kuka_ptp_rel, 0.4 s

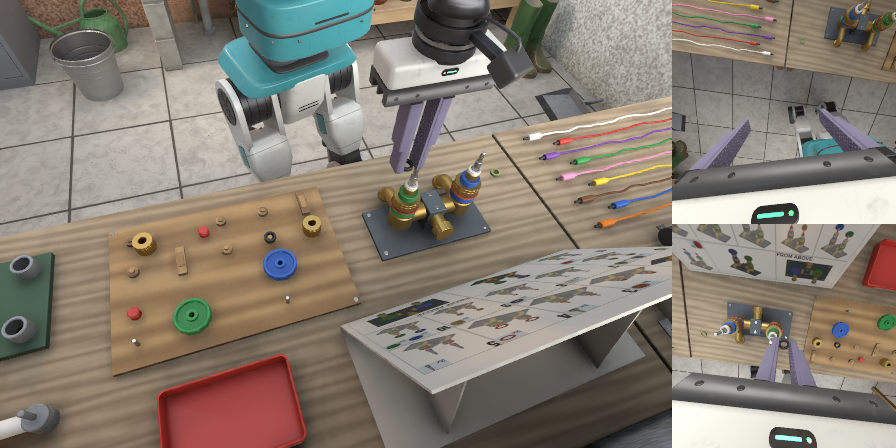R joints 111 26 -102 74 -71 93 -117, 536 -152 1043, 0 0 -100, -28 -96 1, 18. L joints 144 50 -106 108 131 -104 59, 341 228 1179, 0 0 -100, 0 -100 0, 128. Torso joints 355. Base. Camera 771 -459 1429, -43 36 -83, 57 82 6

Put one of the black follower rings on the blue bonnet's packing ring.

R: PTP_REL {A1 -1.36, A2 -17.54, A3 2.36, A4 -18.99, A5 0.93, A6 2.99, A7 -0.53}
R: GRIP(0.0)
